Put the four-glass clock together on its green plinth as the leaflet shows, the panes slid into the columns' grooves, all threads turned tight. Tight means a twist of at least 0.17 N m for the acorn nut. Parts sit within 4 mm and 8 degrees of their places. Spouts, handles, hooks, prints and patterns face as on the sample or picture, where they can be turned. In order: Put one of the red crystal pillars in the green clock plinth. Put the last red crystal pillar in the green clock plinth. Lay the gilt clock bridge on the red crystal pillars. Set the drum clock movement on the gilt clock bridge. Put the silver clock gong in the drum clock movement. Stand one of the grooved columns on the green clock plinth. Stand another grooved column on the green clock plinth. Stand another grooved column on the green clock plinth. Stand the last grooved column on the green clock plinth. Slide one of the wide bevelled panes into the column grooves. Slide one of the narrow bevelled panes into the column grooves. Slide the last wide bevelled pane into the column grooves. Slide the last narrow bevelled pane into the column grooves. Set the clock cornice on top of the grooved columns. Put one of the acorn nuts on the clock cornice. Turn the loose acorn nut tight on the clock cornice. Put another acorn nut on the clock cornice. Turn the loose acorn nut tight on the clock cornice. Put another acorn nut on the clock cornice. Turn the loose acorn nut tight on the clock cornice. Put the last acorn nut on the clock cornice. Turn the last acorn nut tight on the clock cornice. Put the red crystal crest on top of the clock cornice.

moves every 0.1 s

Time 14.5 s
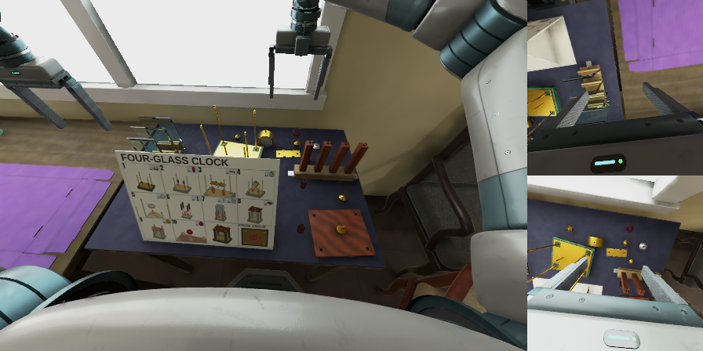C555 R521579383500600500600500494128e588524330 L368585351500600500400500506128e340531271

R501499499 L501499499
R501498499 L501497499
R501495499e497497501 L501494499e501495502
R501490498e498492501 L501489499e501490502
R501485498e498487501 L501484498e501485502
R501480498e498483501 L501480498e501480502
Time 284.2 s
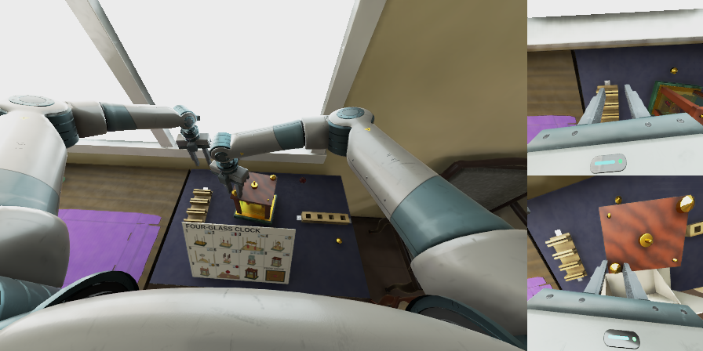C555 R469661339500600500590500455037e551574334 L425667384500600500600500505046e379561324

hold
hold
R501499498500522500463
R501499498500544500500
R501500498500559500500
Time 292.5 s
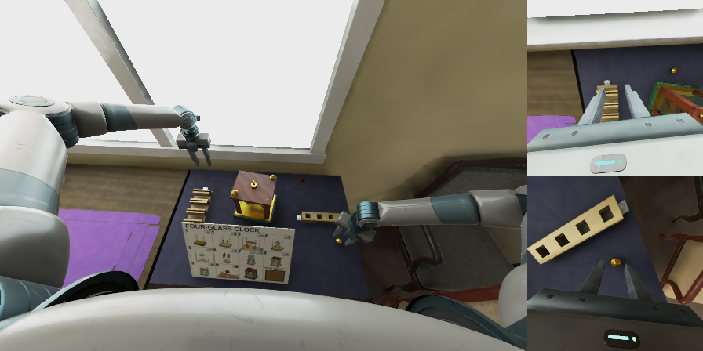C555 R584705307500600499580500440046e645581286 L425667384500600500600500505046e378561324

R500525499e493521498
R500523498e493519499
R500517499501500500500
R500509499
hold
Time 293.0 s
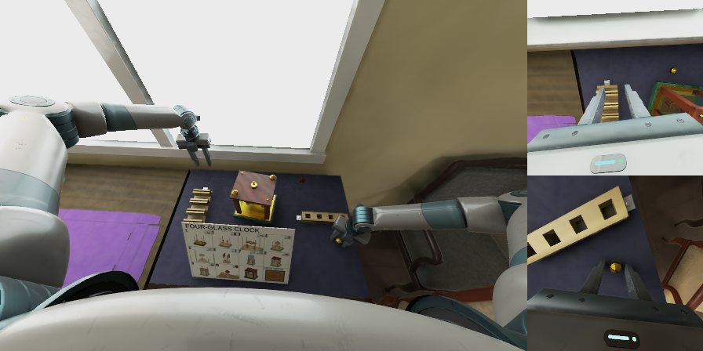C555 R585713307500600500582500443046e643587285 L425667384500600500600500505046e378561324

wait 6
R501499499
hold
hold
hold
R499499499500500500460
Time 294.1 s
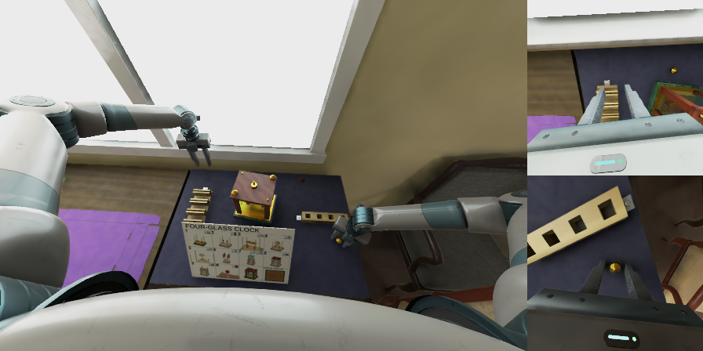C555 R585713307499600500582500443046e643587285 L425667384500600500600500505046e378561324

R499499499500500500460
R499499499500500500460
R500499499500500500490
R500499499500500500490
R500499499500500500490
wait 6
R499493499
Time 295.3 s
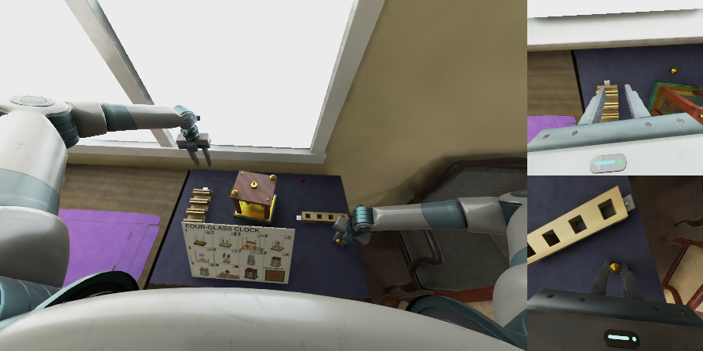C555 R585713306499600500582500443025e643587285 L425667384500600500600500505046e378561324

R498485500500499500500
R490477502500493500500
R480471505500486500500
R467466509500478500500
R458461512500473500500e479483537
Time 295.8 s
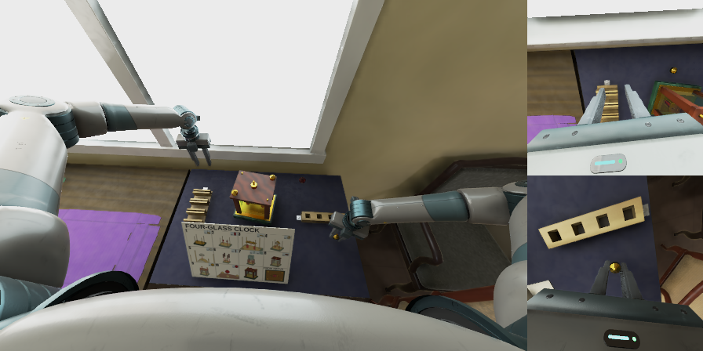C555 R577702309499600500591501459025e642583288 L425667385500600500600500505046e378561324

R453459514500469500500e474480543
R452458514500468499500e470478545
R452458514500468499500e466477545
R452458514500468500500e463474544
R452458514500468500500
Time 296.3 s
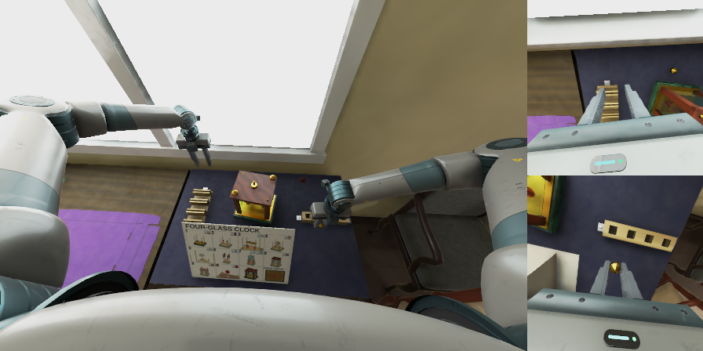C555 R555683315500600500600500508025e629573307 L425667384500600500600500505046e378561324

R452458513500467500500
R452458514500467500500
R452458514500468500500
R452458514500468501500
R452458514500468501500
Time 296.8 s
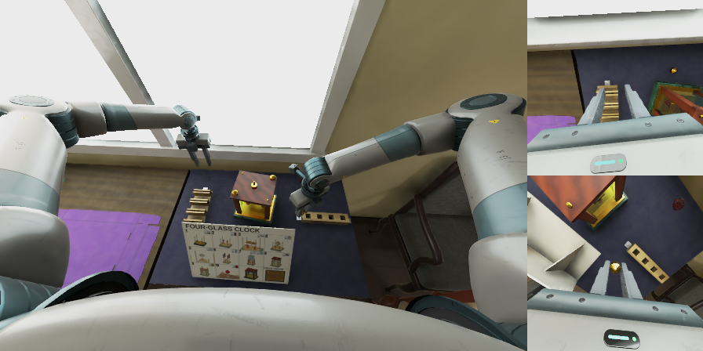C555 R534665322500600500583500555025e611559323 L425668384500600500600500505046e378561324

R453458513500468500500e454462525
R453459513500468500500
R453464513500468500500
R453472514500468500500
R451485515500467500500
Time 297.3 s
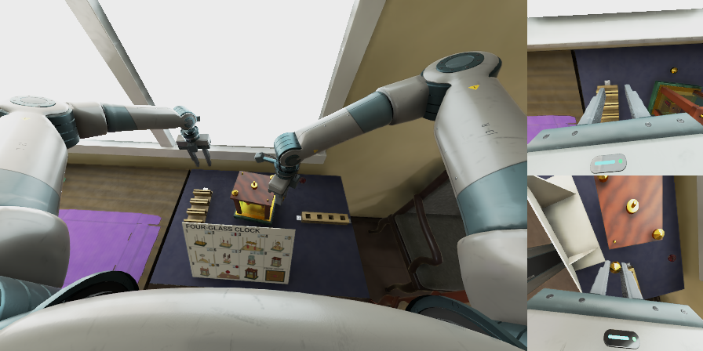C555 R512650328501600500546500589025e590545332 L425668384500600500600500505046e378561324

R451498515500467501500
R460511511500472501500
R472519507501480501500
R486520503501489501500
R496516501
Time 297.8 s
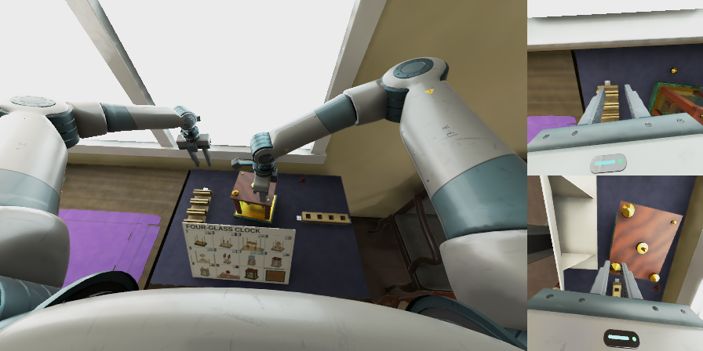C555 R498656333500600500514500599025e574549336 L425668384500600500600500505046e379561324

R500509499
hold
hold
R501499499
hold
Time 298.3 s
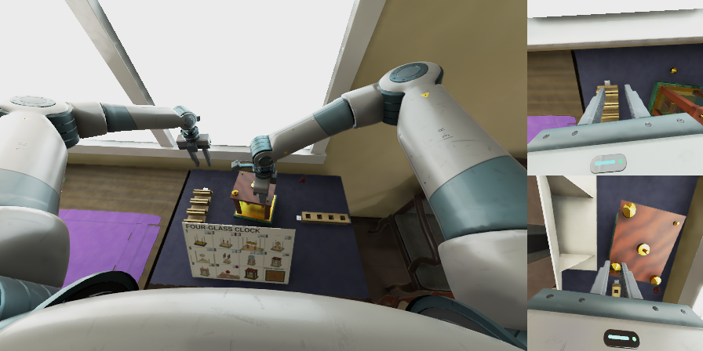C555 R498657333500600500514500599025e573551336 L425668384500600500600500505046e379561324

hold
hold
R502499499
R502499499
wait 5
R503498498
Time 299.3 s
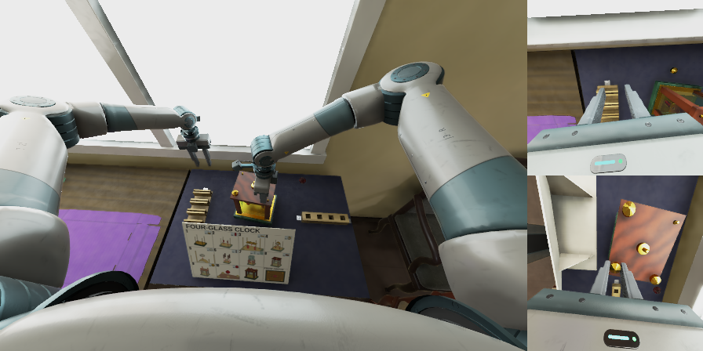C555 R498658333500600500514500599025e574551336 L425668384500600500600500505046e378561324

R505498498e502498500
R506499498e503498499
R507499498e504499500
R507499498e503500499
R507499498
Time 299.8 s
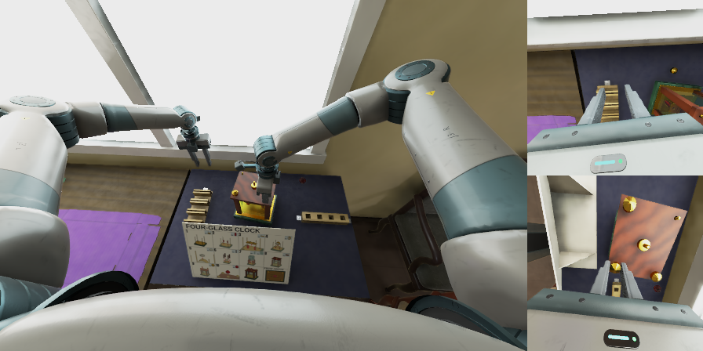C555 R501657333500600500514500599025e575549336 L425668384500600500600500505046e378561324

R507499498
R507499498
R507500498
hold
R502502499
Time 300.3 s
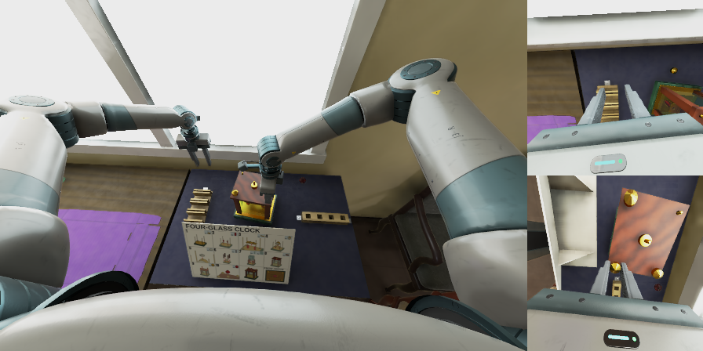C555 R503657332500600500514500599025e578549335 L425668384500600500600500505046e378561324

R501503499
R500504499
R501504498
R501504498
R501504499
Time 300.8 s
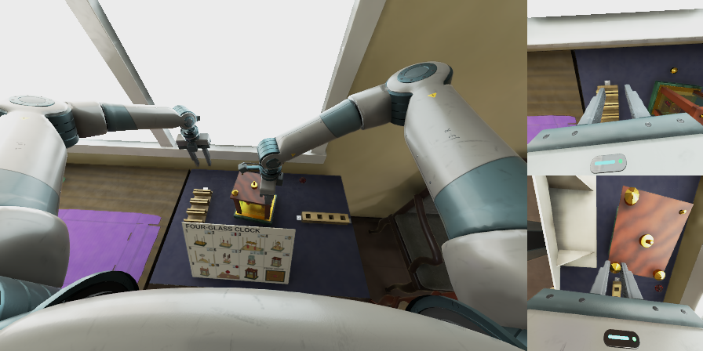C555 R503659332500600500514500599025e577551335 L425668384500600500600500505046e378561324

R501503499
hold
R501500499
hold
hold
R501499499500523500500
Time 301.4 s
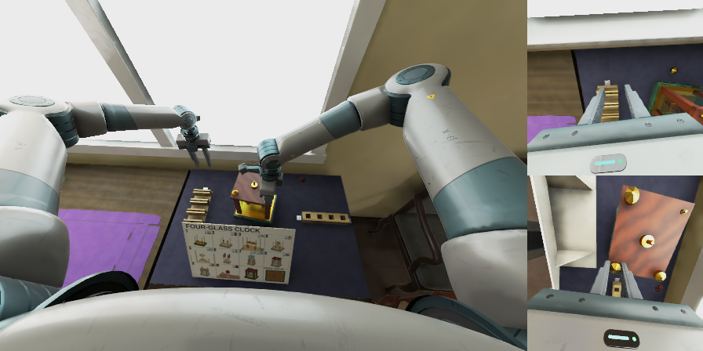C555 R503660332500600500515500599025e577551335 L425668384500600500600500505046e378561324

R501499499500546500500
R501499499500561500500
R501499499500565500500e503511499
R501499499500566500500
R501499499500566500500
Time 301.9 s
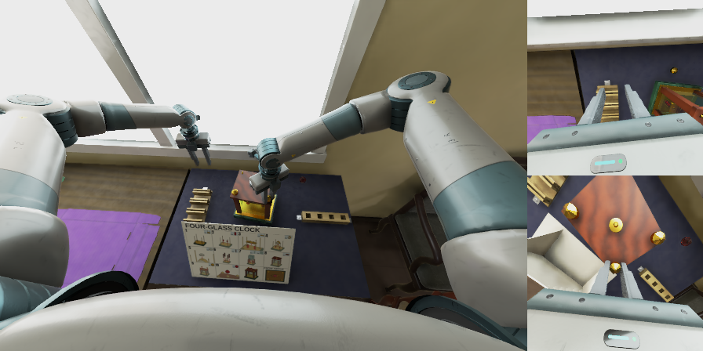C555 R503659332500600500589500547025e579554335 L425666384500600500600500505046e378560324

R501499499500566500500
R501499499500566500500
R501499499500566500500
R501499499500566500500
R501499499500566500500
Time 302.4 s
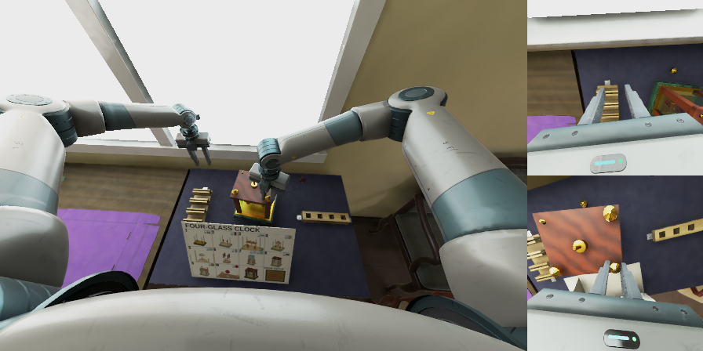C555 R503659332500600500586500449025e582561334 L425666384500600500600500505046e378560324

R501499499500566500500e502513497
R501499500500566500500
R501499500499566500500
R501499500499566500500
R501499500499566500500
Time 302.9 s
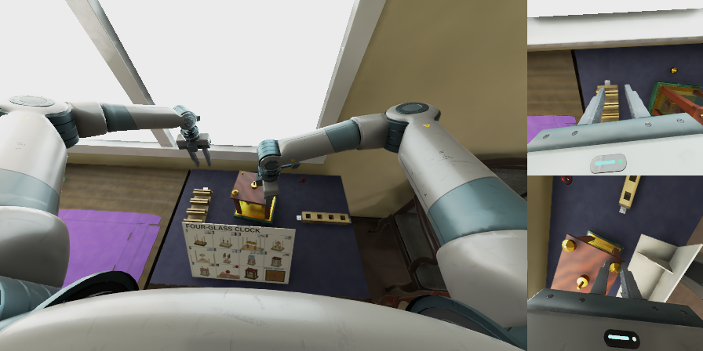C555 R502660333500600500501500400025e584569332 L425668384500600500600500505046e378561324

R501499500500566500500
R501499499500566500500e504518495
R502499499500566500500
R502499499500566501500e504518494
R502499499500566501500
